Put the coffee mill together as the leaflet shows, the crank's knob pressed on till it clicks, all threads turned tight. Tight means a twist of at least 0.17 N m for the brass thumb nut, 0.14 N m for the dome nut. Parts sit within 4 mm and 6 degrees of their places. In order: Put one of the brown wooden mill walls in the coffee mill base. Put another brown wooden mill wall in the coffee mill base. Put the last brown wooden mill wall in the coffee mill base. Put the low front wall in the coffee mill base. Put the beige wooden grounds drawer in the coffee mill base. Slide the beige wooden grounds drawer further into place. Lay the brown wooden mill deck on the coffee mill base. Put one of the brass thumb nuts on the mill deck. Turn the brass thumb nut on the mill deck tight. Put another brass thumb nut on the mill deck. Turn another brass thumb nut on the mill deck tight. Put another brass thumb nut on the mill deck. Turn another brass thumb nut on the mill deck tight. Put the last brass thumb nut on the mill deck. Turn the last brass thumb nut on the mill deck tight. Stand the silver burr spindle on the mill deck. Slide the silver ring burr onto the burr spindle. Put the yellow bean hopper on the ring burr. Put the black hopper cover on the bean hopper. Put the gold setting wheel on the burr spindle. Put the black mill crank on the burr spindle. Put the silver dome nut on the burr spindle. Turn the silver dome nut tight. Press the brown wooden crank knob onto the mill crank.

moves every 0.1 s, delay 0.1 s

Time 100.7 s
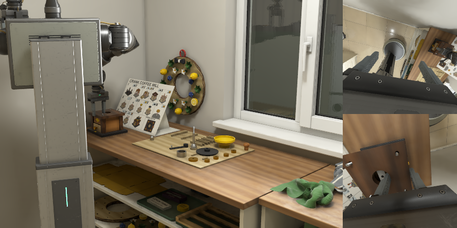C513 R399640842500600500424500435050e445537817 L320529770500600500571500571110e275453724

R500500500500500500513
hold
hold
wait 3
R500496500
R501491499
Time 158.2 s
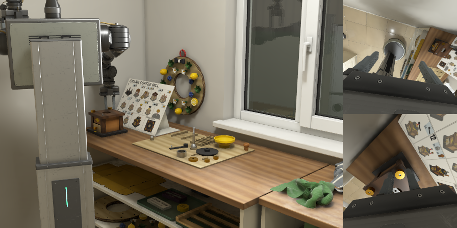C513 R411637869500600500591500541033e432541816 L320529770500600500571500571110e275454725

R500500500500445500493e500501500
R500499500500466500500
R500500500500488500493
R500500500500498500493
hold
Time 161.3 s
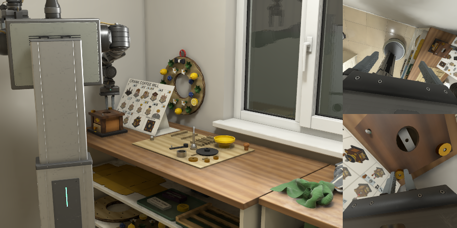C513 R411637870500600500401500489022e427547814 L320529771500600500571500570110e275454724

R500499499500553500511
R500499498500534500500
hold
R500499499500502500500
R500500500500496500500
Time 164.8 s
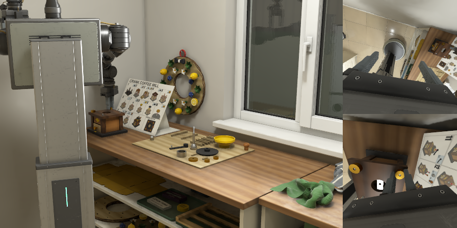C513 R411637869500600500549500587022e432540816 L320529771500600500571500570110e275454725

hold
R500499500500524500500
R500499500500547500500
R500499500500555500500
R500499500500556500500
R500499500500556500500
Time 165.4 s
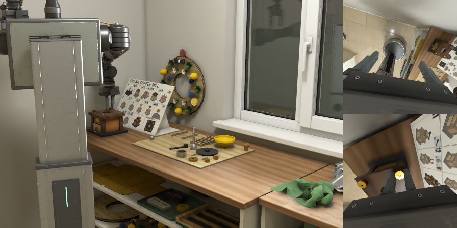C513 R411637869500600500591500540022e430545815 L320529770500600500571500571110e275454724

R500499500500555500500
R500499500500555500500e494504498
R500499500500556500500e501499500
R500499499500556500500e502499501
R500499499500556500500e501500500
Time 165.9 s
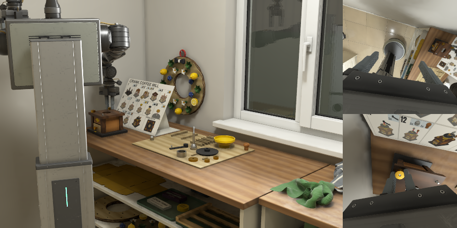C513 R411637869500600500587500451022e428547814 L320529770500600500571500570110e275454724

R500499499500556500500e500500500
R500499499500556500500e499500500
R500499499500556500500e499500500
R500499499500557500500e501499501
R500499499500556500500e502499501
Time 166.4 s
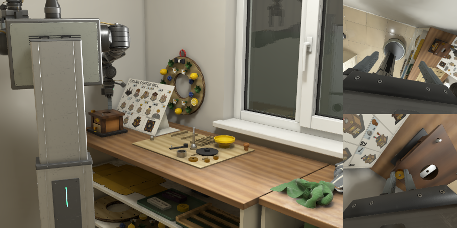C513 R411637869500600500492500400022e427547814 L320529771500600500571500570110e275454725

R501499499500556500500e501500500
R500499499500557500500e500500500
R500499499500555500500e499499500
R500499499500545500500e501499500
R500499499500535500500e502499500
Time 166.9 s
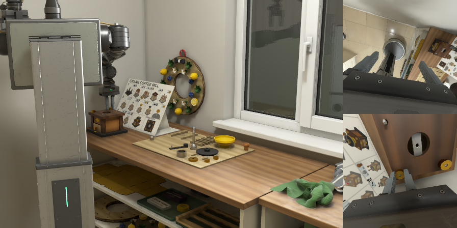C513 R411637869500600500411500454022e427547814 L320529771500600500571500571110e275454724

R500499499500530500500
R500499499500527500500e500500500
R500499499500518500500
hold
hold
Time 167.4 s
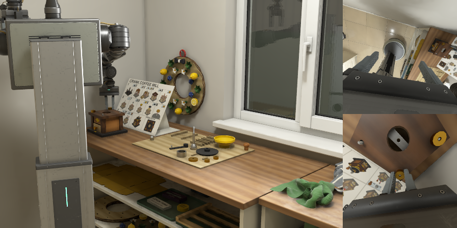C513 R411637869500600500400500494024e428547814 L320529770500600500571500570110e275454724

hold
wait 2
R500498501
hold
hold
R500498501500518500500e502497500
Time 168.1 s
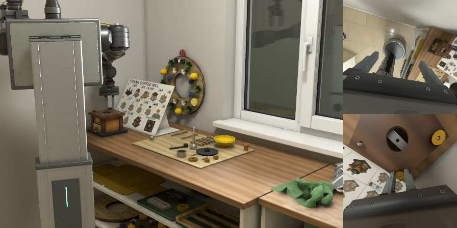C513 R411637869500600500400500494024e427547814 L320529770500600500571500570110e275454724

R500498501500533500500
R500498500500526500500
R500499499500510500500
R500499499
hold
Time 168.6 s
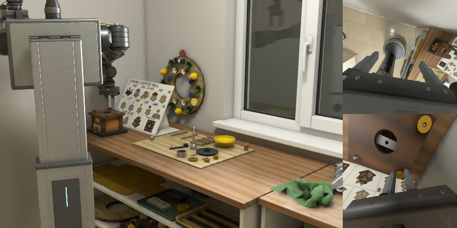C513 R411637870500600500403500526024e426547814 L320529770500600500571500570110e275454724

R500499499500503500500
R500499499500518500500
R500499499500530500500
R500499500500523500500
R500499500500509500500
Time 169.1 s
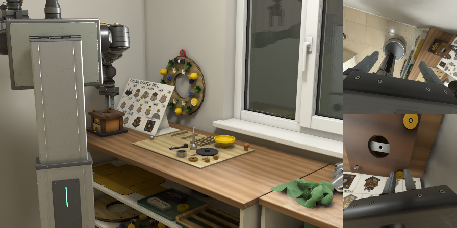C513 R411637869500600500415500552023e423549813 L320529770500600500571500571110e275454724

hold
hold
R501499500500502500511
hold
hold
hold
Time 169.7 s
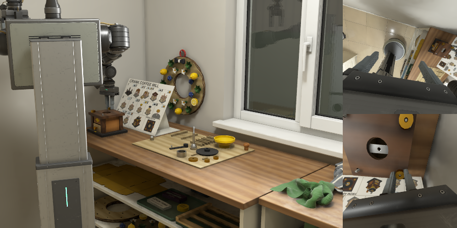C513 R411637869500600500416500554031e423549813 L320529770500600500571500571110e275454724

hold
R499500500
hold
hold
hold
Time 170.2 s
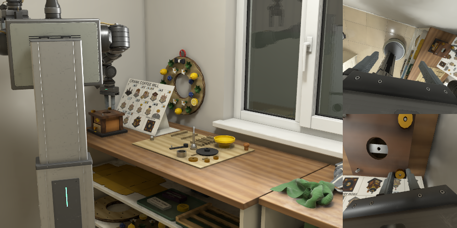C513 R411637869500600500416500555034e423549812 L320529770500600500571500570110e275454724

hold
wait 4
R500495499e511494503
R500489499e518489506
R501483500
R501482500
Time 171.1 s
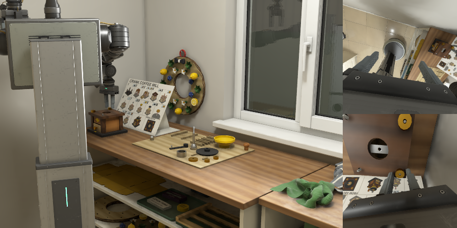C513 R410634869500600500416500555034e428545815 L320529770500600500571500571110e275454724

R500487500
hold
hold
hold
hold
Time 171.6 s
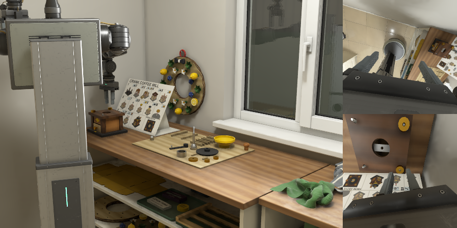C513 R411629869500600500416500555034e430543815 L320529770500600500571500571110e275454724

hold
R501500499
hold
hold
hold
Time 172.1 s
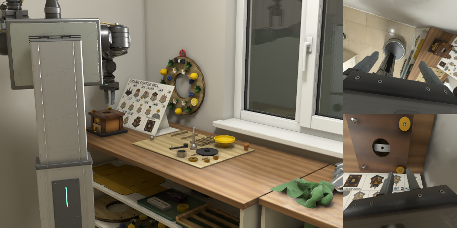C513 R411630869500600500416500555034e431543815 L320529770500600500571500570110e275454724

R500500500 B500500496
B500500482
R501500500 B500500464
R503501500 L503500501 B500500449
R505501500 B500500441
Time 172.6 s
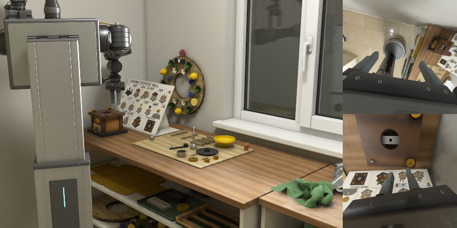C513 R423629867500600500421501561034e437543813 L325529775500600500576500565110e277454730

L504499501 B500500439
B500500446
B500500459
L496500498 B500500476
R496499500
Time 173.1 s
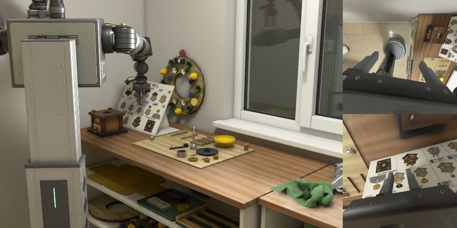C513 R460630856499600500434500575034e465543799 L346529786499600500587501549110e290454754

R496500501 L496500499
hold
hold
L502500500
hold
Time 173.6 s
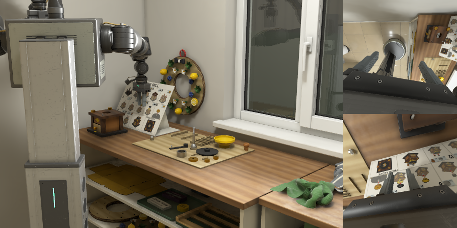C513 R459630856500600500434500575034e464543799 L344529786500600500587500549110e289454753

hold
hold
R499496500 L489500502500497500500e495498493
R500492500 L477500504500492500500e487496486
R502485498500497500500 L458499505500485500500e473501482
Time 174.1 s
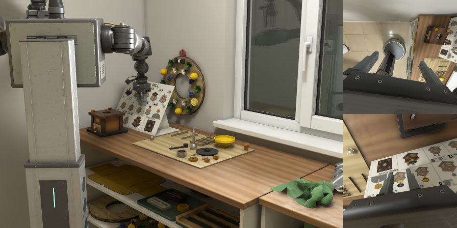C513 R459629857500600499434500575034e464543799 L342529786500600500585501552110e288453752

R503479495500492500500 L444500505500481500500e465508482
R508480488500487500500e539483493 L451500503500484500500
R513486479500484500500e549482489 L468500501500490500500
R523494469500484500500e557482481 L471499500500490501500
R529501461500484501503e557486477 L469499500500488501500e483503485
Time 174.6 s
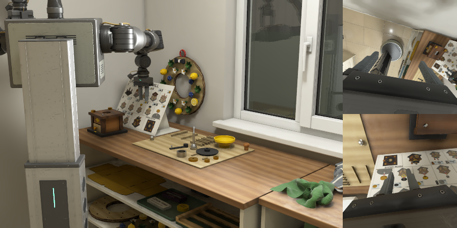C513 R465620848501600500419501558034e486533795 L317529788500600499568500574110e273457743

R531504456499485501500e556492472 L473499500500490501500e487502486
R531504453499486500500e552496469 L479500499500493501500e491502491
R531505452500486500500e550500466 L488500499
R533506451500484500503e547500463
R536507449499482500500e544499458
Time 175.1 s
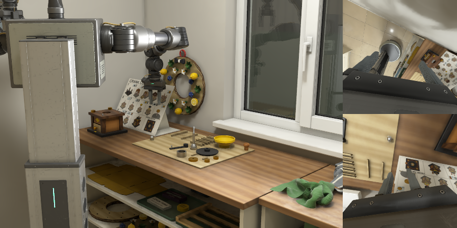C513 R482623824501600500406500533040e515531778 L308529787500600499559501581110e269458738

R539507446499479501500e542497456
R539507443499477501500e541500450 L501500500
R538506445500477500500e536499449
R538506444500477500500
R538506444500476500500
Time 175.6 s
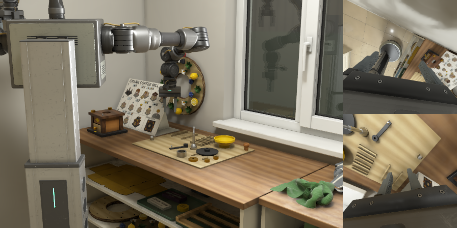C513 R504626795500600500400500493040e536530752 L309529787500600499559501580110e269458739

R539507443499476500500
R539507445500476500500
R539510445500476500500
R538513445500476500500
R536517448500477499500
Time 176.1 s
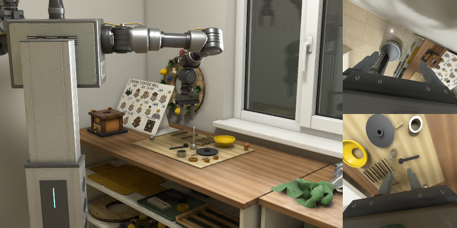C513 R525631766500600500413500451040e547531718 L309529787500600499559501581110e269458739

R536522448500478499500
R535527450500479500500
R534530452500479500500
R531531457500480500500
R527529461500483500500
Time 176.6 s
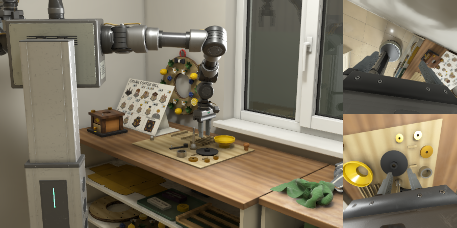C513 R543644742500600500435500424040e547530702 L309529787500600499559501581110e269458739

R523524467500486499500e501497502
R518519475500489499500e501497508
R512513483500492500500e501499508
R507508489500495500500e501501505
R503503495
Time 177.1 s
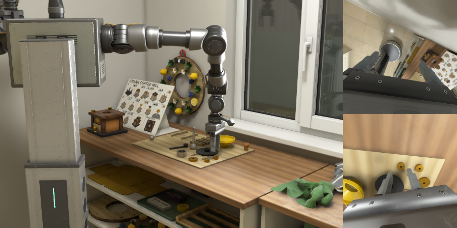C513 R553656728500600500454500411040e548529703 L309529787500600499559501581110e269457739

hold
R500500500
R500500500
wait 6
R499499501
hold
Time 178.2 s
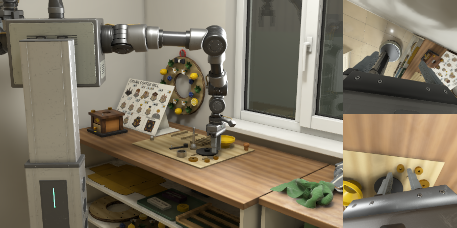C513 R553656728500600500454500411040e548529703 L309529787500600499559501580110e269457739

R500500500
hold
hold
R500504500
R499510499
R499516499
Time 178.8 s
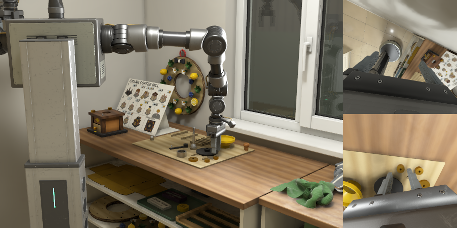C513 R553657728500600500454500411040e548529704 L309529787500600499559501580110e269457739

R500519500
R500516500
R500509500
R500504499
hold
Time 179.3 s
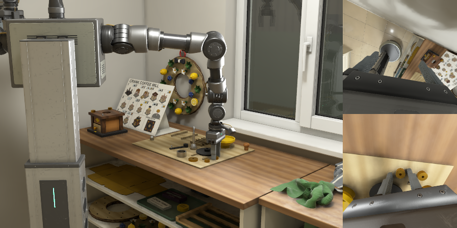C513 R553664728500600500454500411040e547534711 L309529787500600499559501581110e269457739

hold
R499499500500500500461
hold
R500500501
hold
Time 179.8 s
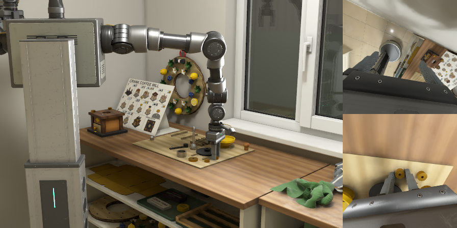C513 R553664728500600500454500411023e547534711 L309529787500600499559501580110e269457739

R500500500
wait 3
R500497500
R500491500
R498481503500497500500
R494473508500493500500
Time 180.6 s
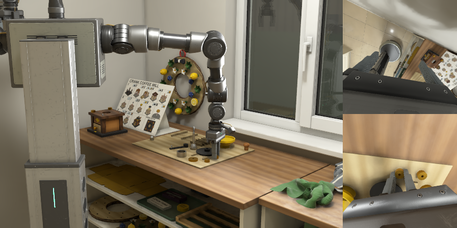C513 R553662728500600500454500411022e548531707 L309529787500600499559501581110e269457739

R488467517500486500500
R483466525500480500500
R478467533500474500500
R474467538500468500500
R472470541500465500500
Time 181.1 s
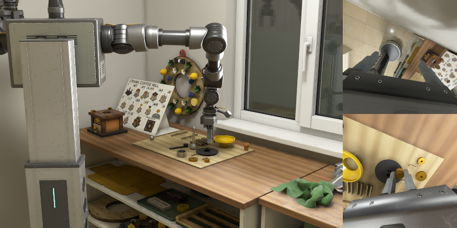C513 R544644740500600500488501401022e547526702 L309529787500600499559501581110e269457739

R470473541500464500500
R467478541499463500500
R464483543499461500500
R460487547500457501500
R456491548500454501500
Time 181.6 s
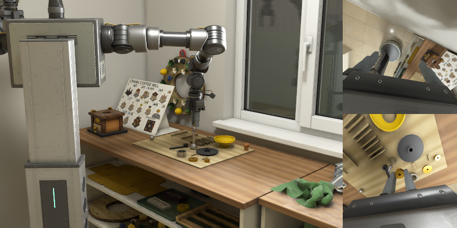C513 R527632762500600500555500416022e547531717 L309529787500600499559501581110e269457739

R452494550500451500500
R451497548500450499500e484512563
R449498547500450500500
R448498545500450500500
R444498543500449500500e468502563
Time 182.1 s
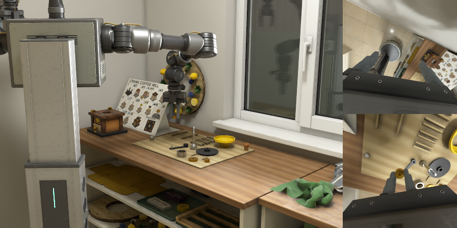C513 R500630787500600500600500493022e536538750 L309529787499600499559501580110e269457739

R444498541501449500500e463493562
R444498540501450500500
R442498537500450500500
R440498535500449500500e449491551
R439498534500449500500e445487547
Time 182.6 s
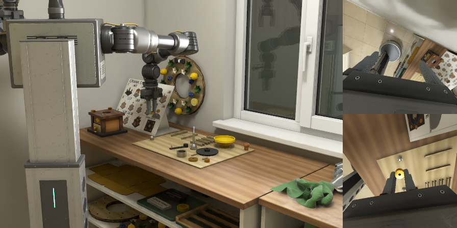C513 R469629808500600500564500577022e512535780 L309529787500600499559501581110e269458739

R439498533500450500500e442492541
R437499530500450500500e440494535
R436498528501450501500
R436498525501451500500
R439498522500454500500
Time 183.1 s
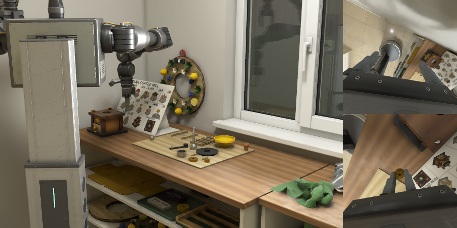C513 R435628823500600500477500597022e479531798 L309529787500600499559501581110e269457739

R446499519500459500500
R455499515500466501500
R464500511501473500500
R477500507501482500500
R485500505500489500500
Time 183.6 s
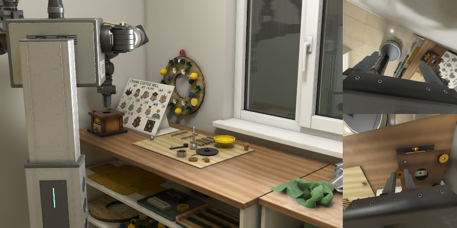C513 R410628831500600500423500564022e454530801 L308529787500600499559501581110e269457739

R493499502500495501500
hold
hold
R501500500500500500500
hold
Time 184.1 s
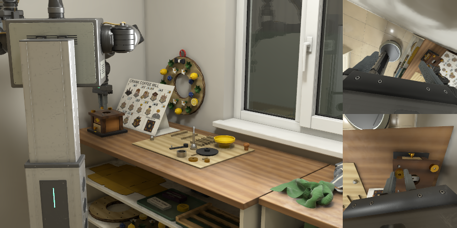C513 R407628832500600500419499559022e452530801 L309529787500600499559501580110e269457739

hold
hold
R499503499
R499507498
R499511498
R498513498
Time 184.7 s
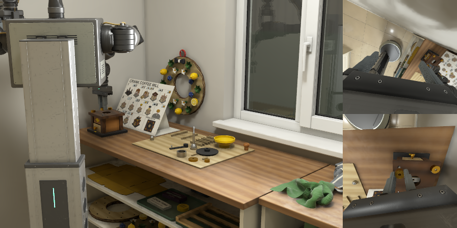C513 R407630831500600500419500559022e452531801 L309529787500600499559501581110e269457739

R498513499
R500510500
R501507500
R500504500
hold
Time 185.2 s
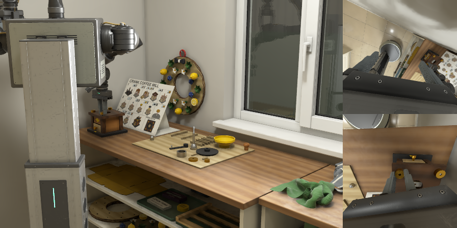C513 R407635831500600500419500559022e451535801 L309529787500600499559501581110e269457739

hold
hold
R500503500
R500505500500504500500
R500504499500524500500
R500503499500547500500
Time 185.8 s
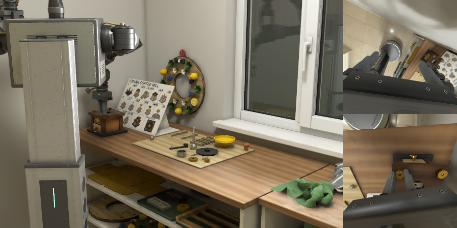C513 R407636831500600500428500569022e451537801 L309529787500600499559501580110e269457739

R500503499500559500500
R499503499500561500500
R499503499500560501500
R499503499500560501500
R499502499500560500500e502509498
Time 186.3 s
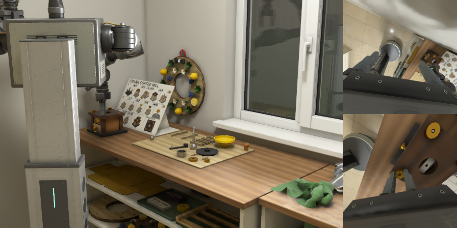C513 R407636831500600500528500596022e453544800 L309529787500600499559501580110e269457739

R498502499500561500500e500505499
R498502499500560500500e500503499
R498502499500561501500e500501500
R498502500500562501500e498499501
R498502500500561500500e497501500
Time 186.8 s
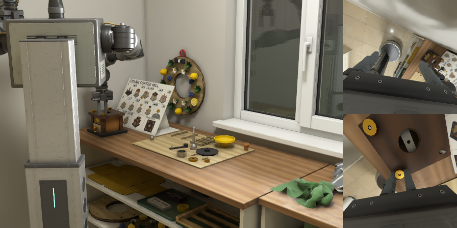C513 R407637830500600500598500518022e453545800 L309529787500600499559501581110e269457739

R498502500500561500500e498501500
R498502501500560500500e498503499
R498502501500560500500e498502499
R498502501500561500500e498501499
R499502502500561500500e497500500
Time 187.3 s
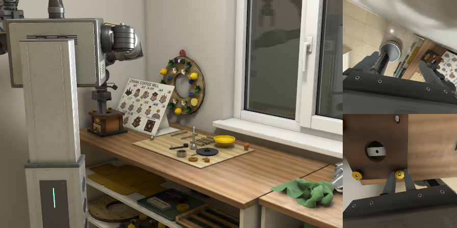C513 R406637830501600500559500419022e452545799 L309529787500600499559501581110e269457739

R499502502501560500500e498502500
R499502502501561500500e499501500
R499502502500561501500e500501500
R500502501500561501500e501502500
R500502501501561500500e500500500
